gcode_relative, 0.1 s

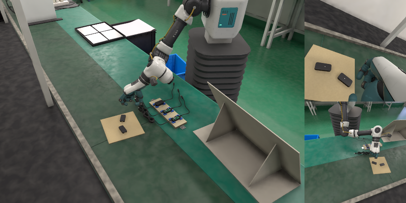R 437 -512 69, 15 -9 -99, 8 -99 10, 19, tips 17 23 106, 17 71 108, 7 43 74, -10 40 66, -22 39 59. Base. Camera 1358 -432 810, -79 2 -61, 3 100 -1

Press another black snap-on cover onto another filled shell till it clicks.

G91 G1 X14.1 Y-4.2 Z-4.8 A0.6 B1.6 C4.3 S19.7
